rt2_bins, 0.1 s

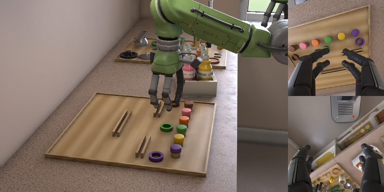R 356 -156 219, 0 0 -100, 0 100 0, 126, tips 18 -74 147, 18 74 147, -18 74 147, -18 -74 147. L 307 435 122, 0 0 -100, -37 93 0, 33, tips 18 24 146, 18 -25 147, -18 -25 146, -18 25 147. Base. Camera -437 1155 591, 70 -60 -40, -65 -76 0

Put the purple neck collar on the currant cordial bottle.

0 128 128 128 128 128 128 0 128 128 128 128 128 128 128 128 128 128 128 128 119 141 122 127 128 140 187 128 128 128 128 128 128 128 128 128 128 128 128 128 128 128
